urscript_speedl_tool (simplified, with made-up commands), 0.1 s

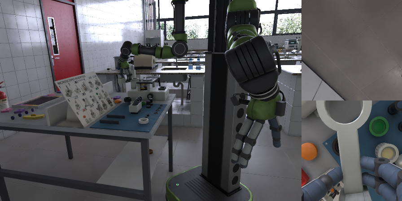R -185 245 1456, 9 99 10, 70 1 -71, 18, tips 0 -18 144, 12 17 146, -12 17 146. L 257 263 449, 0 100 0, 87 0 50, 126, tips 0 75 145, 12 -74 147, -12 -74 147. Base. Camera 438, -1 27 96, 100 4 0

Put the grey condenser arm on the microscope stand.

right: speedl(in_tool([0.212, -0.173, -0.118, -0.15, 0.03, 1.00]), a=5)
right: rq_move(249)
right: set_thumb([0.000, 0.000, 0.000])
right: set_index([0.000, 0.000, 0.000])
right: set_middle([0.000, 0.000, 0.000])
left: speedl(in_tool([0.000, 0.000, 0.000, 0.00, 0.00, 0.00]), a=5)
left: rq_move(0)
left: set_thumb([0.000, 0.000, 0.000])
left: set_index([0.000, 0.000, 0.000])
left: set_middle([0.000, 0.000, 0.000])
set_base([0.000, 0.000, 0.00])
